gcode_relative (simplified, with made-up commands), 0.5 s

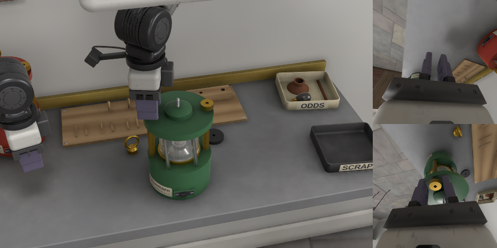R 175 58 201, 0 0 -100, 96 -26 0, 34. L 151 290 131, 1 0 -100, 98 21 1, 16. Base. Camera -558 140 786, 74 -16 -65, -21 -98 0

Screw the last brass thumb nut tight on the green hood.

T1 G91 G1 X0.0 Y-0.1 Z-0.1 A0.0 B0.0 C11.6 S18.0
